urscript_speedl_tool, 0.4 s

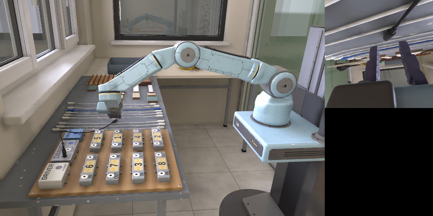R -190 466 1058, 3 78 62, -100 0 5, 30. Camera 500, 1 37 93, 100 -2 0

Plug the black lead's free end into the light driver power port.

speedl(in_tool([0.030, 0.016, 0.032, -0.03, 0.10, -0.03]), a=5)
rq_move(255)
